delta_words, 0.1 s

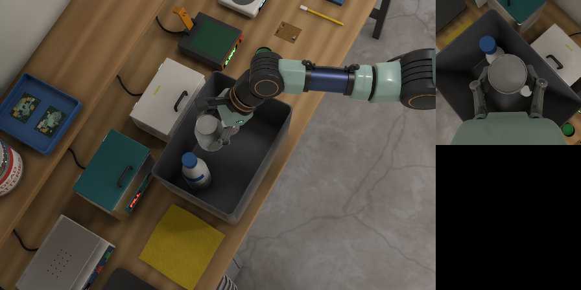R -159 1210 456, -60 77 -22, -34 0 94, 65. Camera 1392, -11 94 33, 99 11 0

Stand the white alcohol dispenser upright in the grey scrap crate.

R right 1 down 43 close 10
